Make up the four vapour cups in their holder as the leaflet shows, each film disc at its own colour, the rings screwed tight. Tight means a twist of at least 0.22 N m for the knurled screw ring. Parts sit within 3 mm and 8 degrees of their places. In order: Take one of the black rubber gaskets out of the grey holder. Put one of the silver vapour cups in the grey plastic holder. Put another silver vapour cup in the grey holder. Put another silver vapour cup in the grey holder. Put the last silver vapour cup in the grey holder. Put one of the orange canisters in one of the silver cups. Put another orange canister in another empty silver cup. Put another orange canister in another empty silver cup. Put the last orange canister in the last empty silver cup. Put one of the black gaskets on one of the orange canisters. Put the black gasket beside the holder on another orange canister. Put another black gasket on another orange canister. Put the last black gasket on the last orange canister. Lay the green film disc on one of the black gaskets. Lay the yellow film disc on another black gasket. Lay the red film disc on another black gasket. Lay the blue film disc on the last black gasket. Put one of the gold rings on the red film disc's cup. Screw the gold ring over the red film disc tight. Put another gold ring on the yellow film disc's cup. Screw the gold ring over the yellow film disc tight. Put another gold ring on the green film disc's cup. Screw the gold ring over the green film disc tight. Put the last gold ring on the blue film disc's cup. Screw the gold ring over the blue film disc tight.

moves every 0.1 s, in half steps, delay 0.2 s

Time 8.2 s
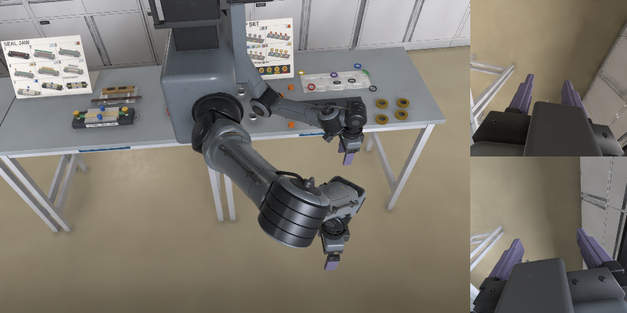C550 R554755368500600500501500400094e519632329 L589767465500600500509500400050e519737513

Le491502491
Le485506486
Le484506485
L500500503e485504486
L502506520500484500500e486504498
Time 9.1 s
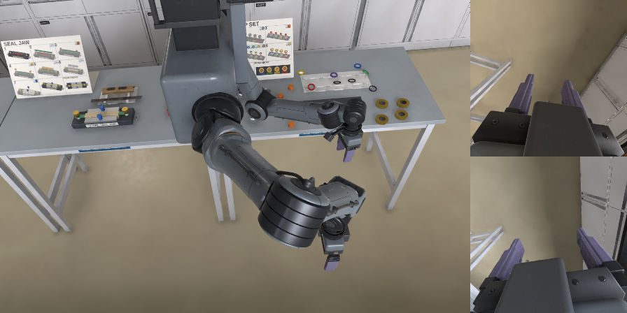C550 R554755368500600500501500400094e519632329 L589769471500600500525500403050e514739512

L511530603
L512530602502500499500
L513530604502506499500
L513528604501510502500
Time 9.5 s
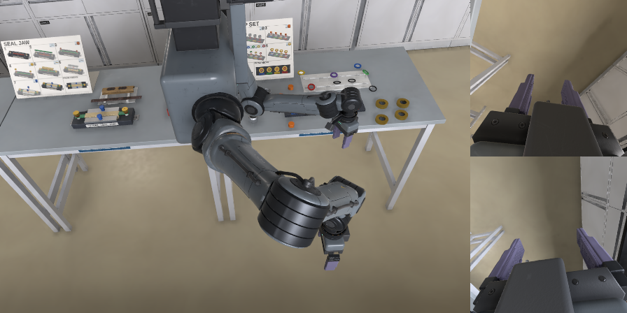C550 R554755368500600500501500400094e519632329 L592776494500600499543500410050e509742520

L512528602501514502500
L512528602502520499500
L512530605502524499500
L511530603500528500500
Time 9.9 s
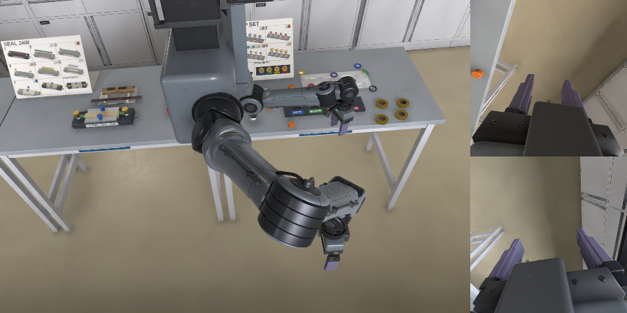C550 R554755368500600500501500400094e519632329 L595783519500600500532500405050e506743525

L514528601500532500500
L514528601502536499500
L513528604502540499500
L512530605502546499500
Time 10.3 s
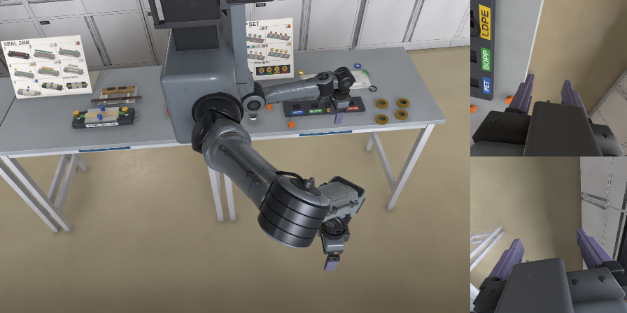C550 R554755368500600500501500400094e519632329 L597788539499600500512500401050e507742527

L512530602500552500500
L512530602500568500500
L514532601502588499500
L511536593502600499500
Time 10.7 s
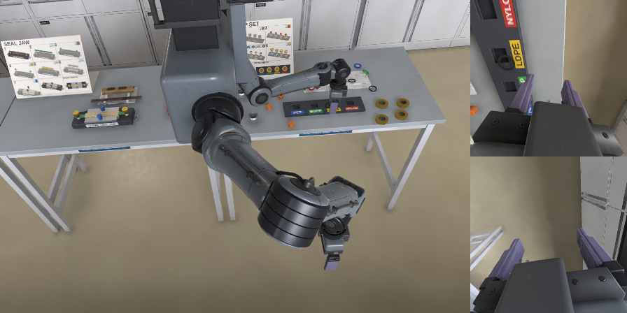C550 R554755368500600500501500400094e519632329 L599795562499600500474499403050e512740533

L508538583500600500500
L506536560500580500500
L504530536500554500500
L502518513500528500500
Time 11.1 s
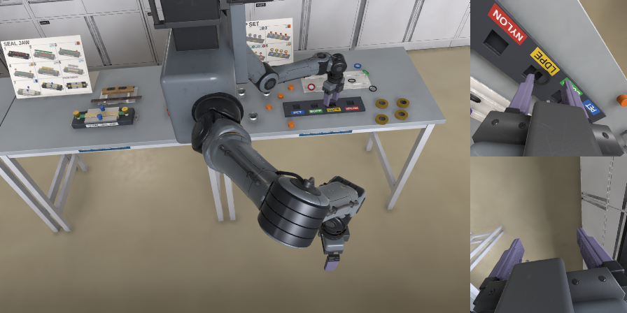C550 R554755368500600500501500400094e519632329 L601803582499600500417500445050e520734546

L500506503
hold
hold
L502516499
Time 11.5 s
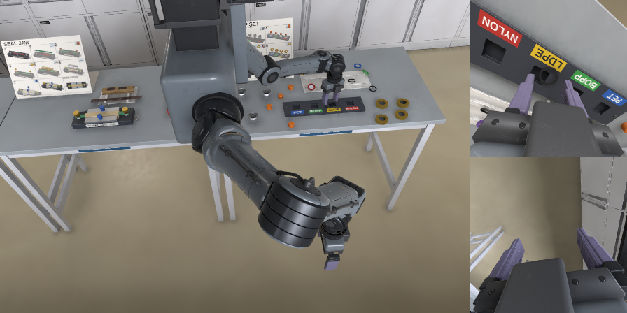C550 R554755368500600500501500400094e519632329 L601807585499600500408500461050e522730553

L503530498
L502528499
L500520500
L500512500
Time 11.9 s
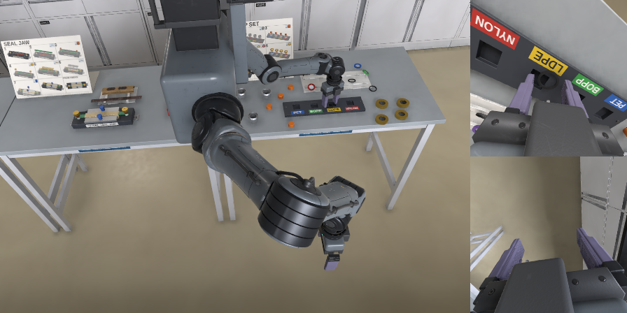C550 R554755368500600500501500400094e519632329 L601811584499600500408499461050e523729553

hold
hold
hold
L500500500499500498484
hold
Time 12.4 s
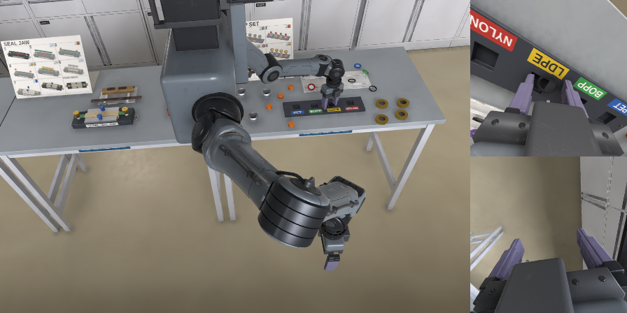C550 R554755368500600500501500400094e519632329 L601813584499600500408500461050e524729554

hold
hold
hold
hold
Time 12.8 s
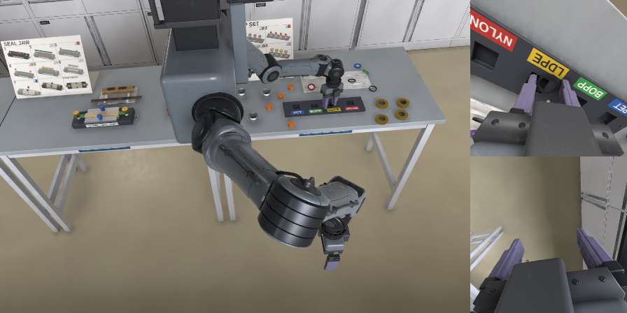C550 R554755368500600500501500400094e519632329 L601813584500600500408500461037e523729554

L500498497
L501488487500500500495
L500480473
L499482447
L498490425501500502500
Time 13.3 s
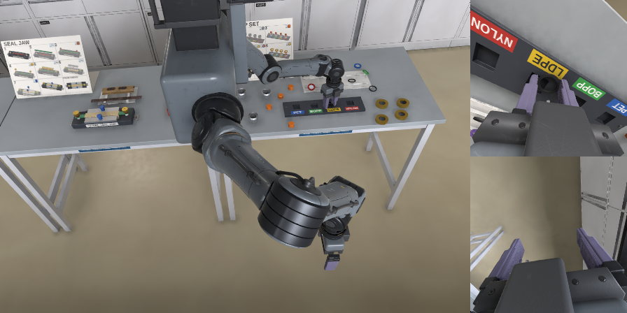C550 R554755368500600500501500400094e519632329 L602811583500600500408500461037e522731552

L499498420
L498502430
L498508450
L499512468
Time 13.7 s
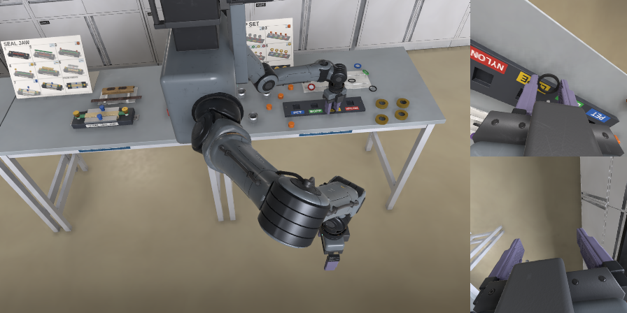C550 R554755367500600500501500400094e519632329 L601809569500600501408500461037e519735545

L499508486
hold
L500500500
hold
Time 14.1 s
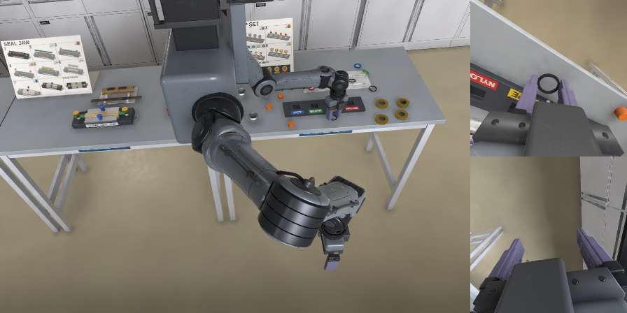C550 R554755368500600500501500400094e519632329 L601811561500600501408500461037e517736542

L500502500
L500516500
L500530503
L501528502
L500516500
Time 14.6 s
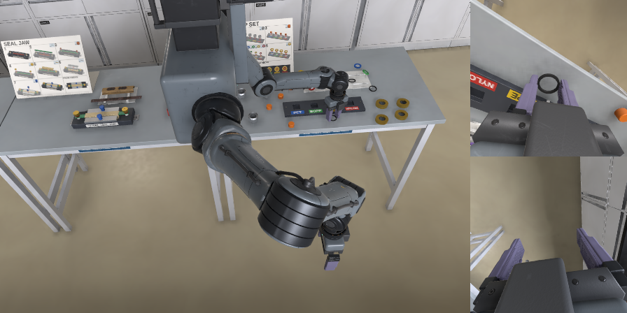C550 R554755368500600500501500400094e519632329 L601812561500600500408500461037e518736542

L500506500
hold
hold
L500500500500500500514
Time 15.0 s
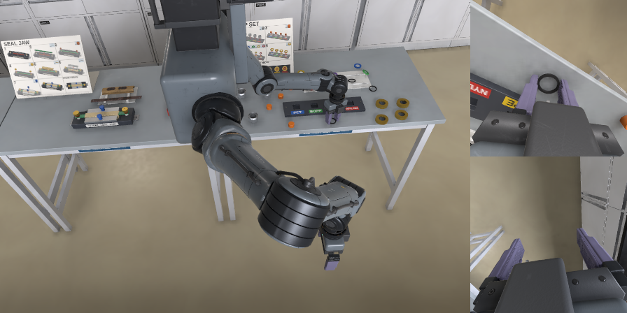C550 R554755368500600500501500400094e519632329 L601816561500600500408500461037e518735543

L500500500500500500513
hold
hold
hold
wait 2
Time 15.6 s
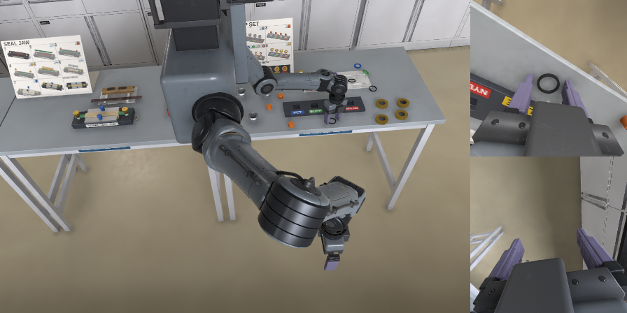C550 R554755368500600500501500400094e519632329 L601816561500600500408500461051e518735543

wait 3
L495480504500500500509
L486458508
L460450524
L434452538
L415464549
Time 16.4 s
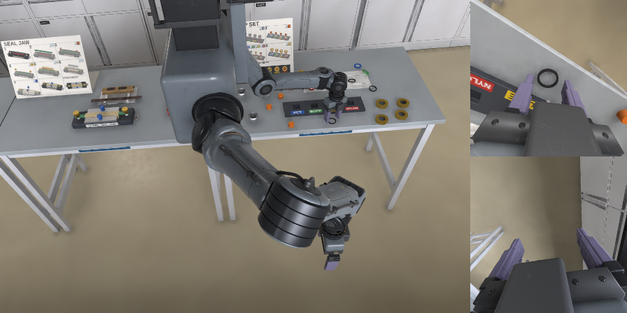C550 R554755368500600500501500400094e519632329 L600812562500600500408500461050e516737542

L411478552
L410490553
L408496554
L407500555
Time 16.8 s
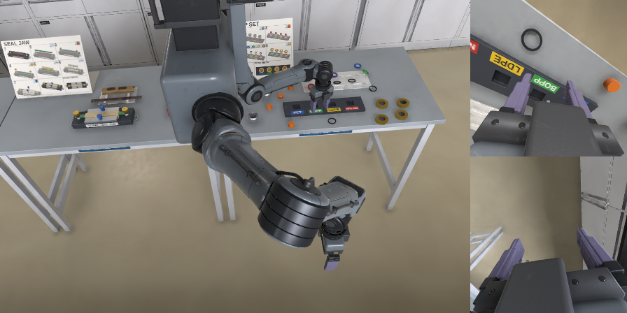C550 R554755368500600500501500400094e519632329 L584803571500600500408501461059e504742537

L408500554
L409500556
L410502553
L411500554
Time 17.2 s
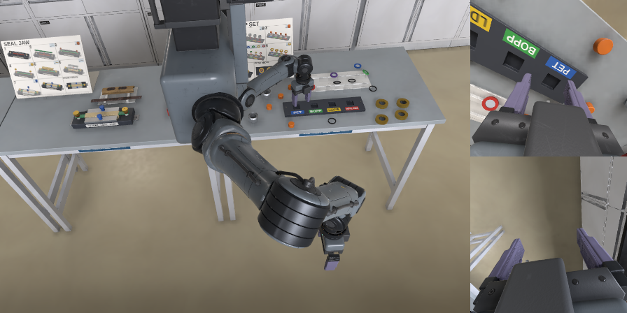C550 R554755368500600500501500400094e519632329 L563803583500600500408500461059e495745532

L410500553
L410500553
L410500553
L411500554
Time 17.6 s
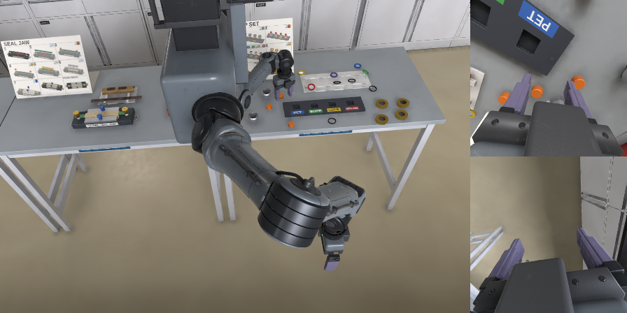C550 R554755368500600500501500400094e519632329 L543803595500600500408500461059e491746529

L411500554
L411500554
L411498554
L411498554
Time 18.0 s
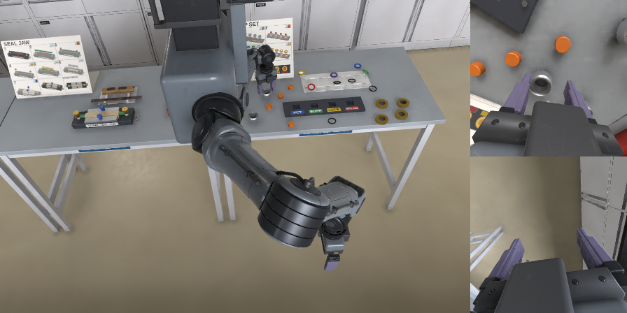C550 R554755368500600500501500400094e519632329 L523803606500600500408500461059e490746530

L411500552
L415500549
L424500545
L441498535
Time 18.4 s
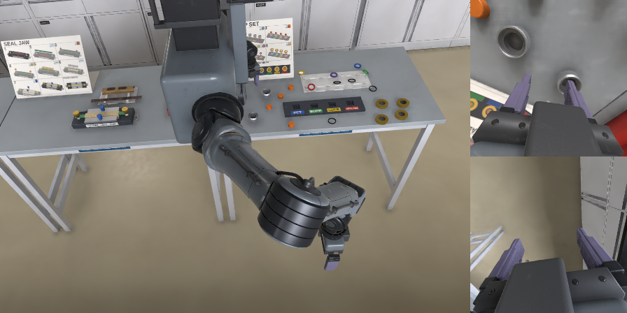C550 R554755368500600500501500400094e519632329 L503803618500600500408500461059e488745537

L460498524
L483500510
L495500504
hold
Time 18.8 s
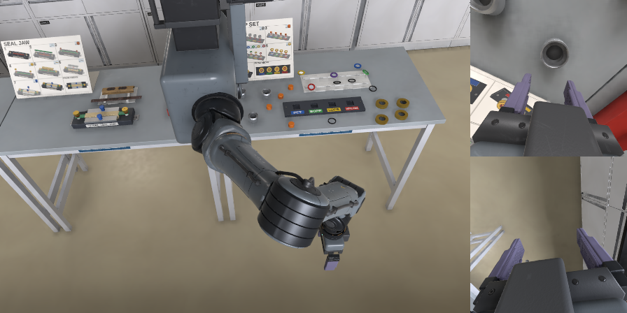C550 R554755368500600500501500400094e519632329 L490803625500600500408500461059e484744544

hold
L505500489
L511504475
L520512459
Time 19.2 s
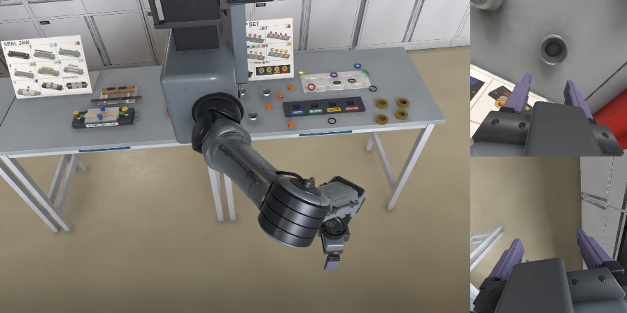C550 R554755368500600500501500400094e519632329 L489803626500600500408500461059e484744544

L522518452
L518528460
L512536472
L505530486
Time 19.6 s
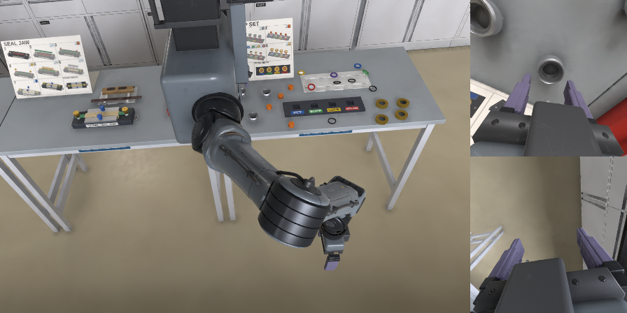C550 R554755368500600500501500400094e519632329 L494806617500600500408500461059e484745537

L503520493
L502510499
hold
hold
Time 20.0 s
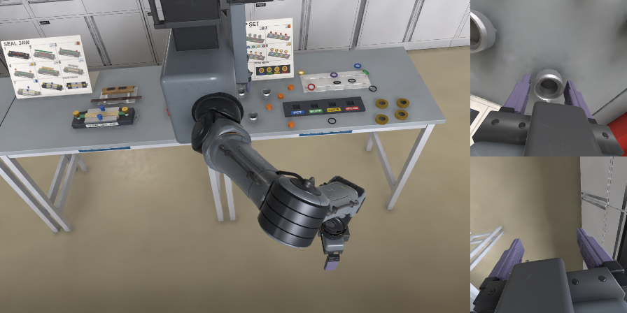C550 R554755368500600500501500400094e519632329 L495811614500600500408500461059e477745534

hold
L500500500500500500483
L500500500
hold
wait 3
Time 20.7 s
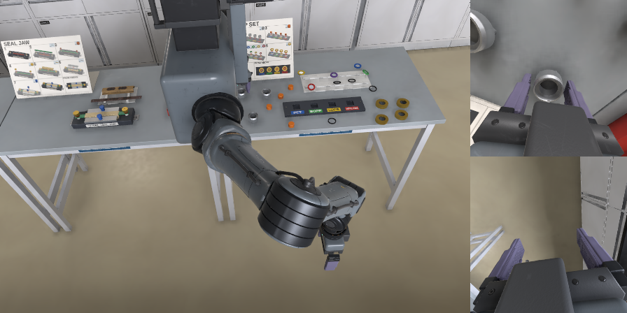C550 R554755368500600500501500400094e519632329 L495812614500600500408500461052e477745534

L500496500
L504478499500504500493
L515458497500508500504
L542444490500510500500
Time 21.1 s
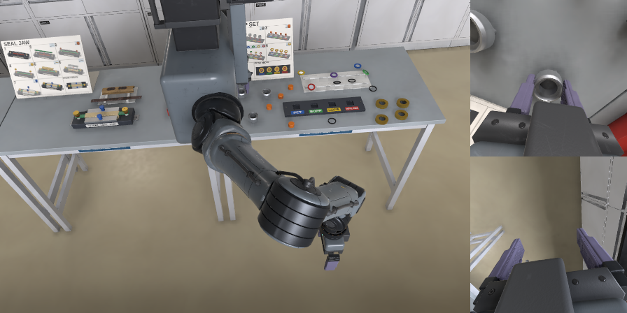C550 R554755368500600500501500400094e519632329 L494811614500600500408500461047e477745534

L567442484498514501500
L586454480498514501500
L597468477500514500500
L599484473500514500500
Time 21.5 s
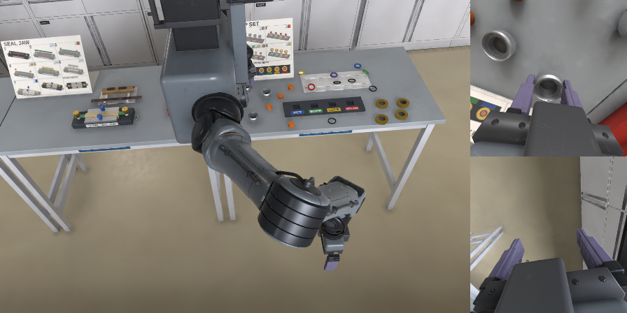C550 R554755368500600500501500400094e519632329 L505799611500600500405500470047e496745531

L602492473500514500500
L603496475499514498500
L603498475499516498500
L604498474500516500500
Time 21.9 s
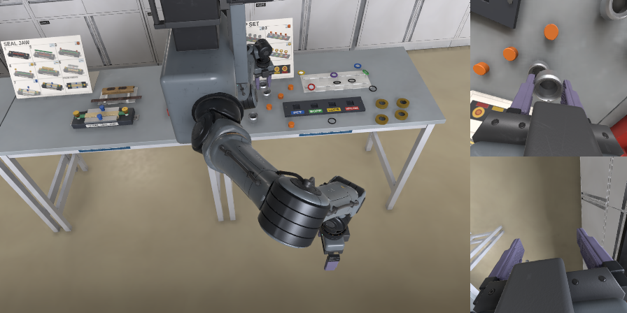C550 R554755368500600500501500400094e519632329 L525796607499600500402499479047e499744530

L602500473500514500500
L602500473499514498500
L602498473500514497500
L603498475500514497500
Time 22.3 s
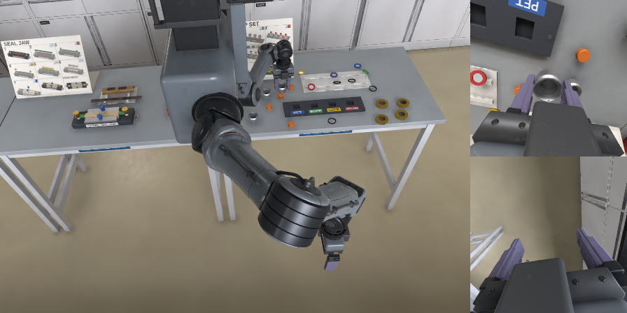C550 R554755368500600500501500400094e519632329 L547796601499600500401499490047e502743534

L600500475500514500500
L603500475500514500500
L604500474499514498500
L602502473499514498500
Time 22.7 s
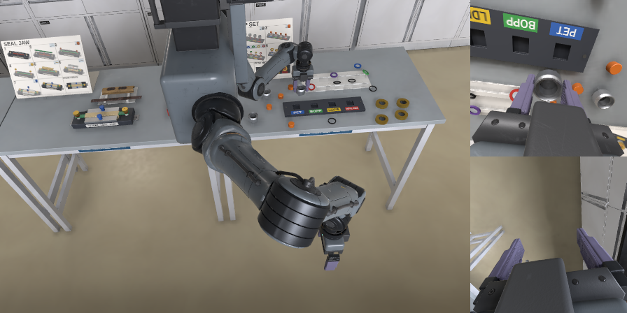C550 R554755368500600500501500400094e519632329 L570796596499600500400499501047e507740543

L602506473500516497500
L596512475500516497500
L584518479499514498500
L558524485499512498500
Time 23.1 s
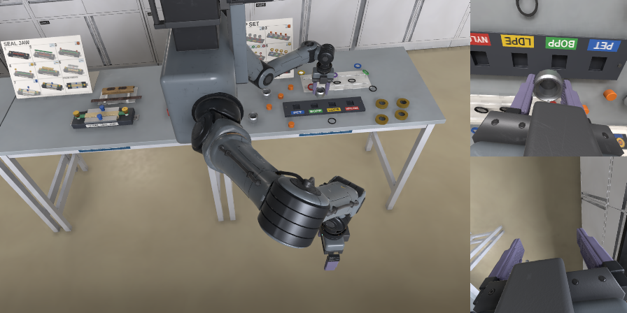C550 R554755368500600500501500400094e519632329 L592797590499600500401499512047e518732553

L533524494500508497500
L512516496
L504504499500502500500
L503500500500502500500
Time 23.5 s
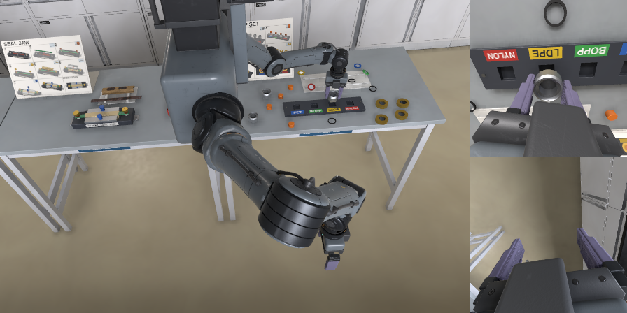C550 R554755368500600500501500400094e519632329 L605802587499600500402499521047e528724558

hold
hold
L498514501
L498530501
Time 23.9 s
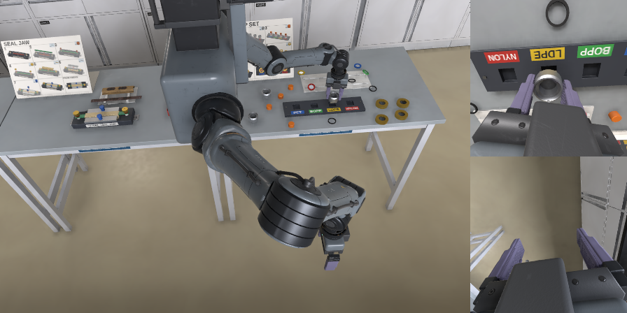C550 R554755368500600500501500400094e519632329 L606803587500600500402500522047e528723559

L500532500
L502526499
L502518499
L500510500
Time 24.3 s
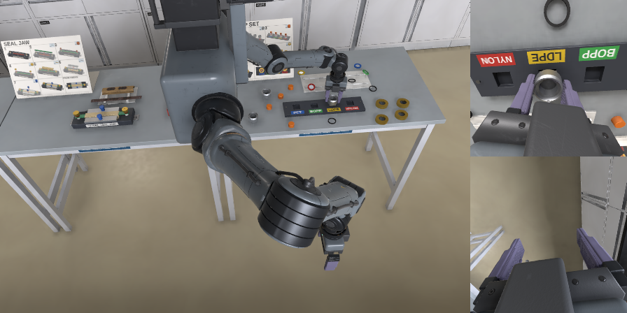C550 R554755368500600500501500400094e519632329 L605808587499600500402499522047e529722559

hold
hold
hold
L500502500500500500515
L500502500500500500512
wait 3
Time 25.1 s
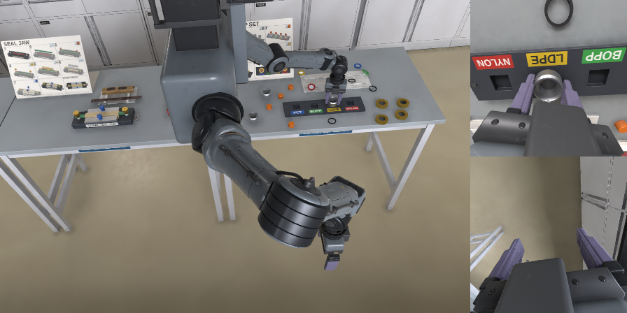C550 R554755368500600500501500400094e519632329 L606811587500600500402500522047e530721559

hold
hold
hold
L500478500
L498454497
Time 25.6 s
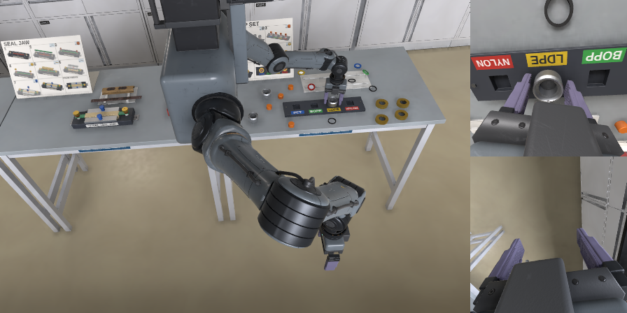C550 R554755368500600500501500400094e519632329 L606811587500600500402500522059e530721559

L484438495
L464434491
L433458489e447554454
L408488482498500501500
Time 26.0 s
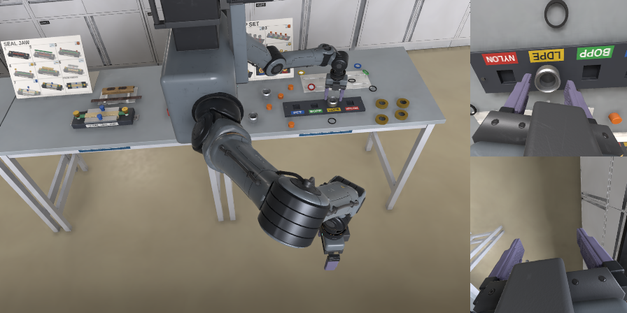C550 R554755368500600500501500400094e519632329 L605802586500600500402500522059e526725558

L392504477
L394502480
L401502483
L408504482e453528421
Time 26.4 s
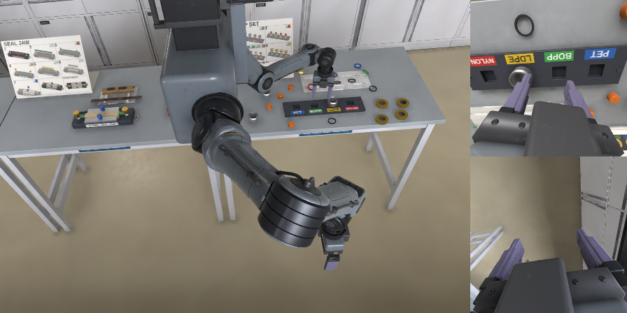C550 R554755368500600500501500400094e519632329 L587796583501600500402501522059e514737545

L428504486
L451502491
L479500495
hold
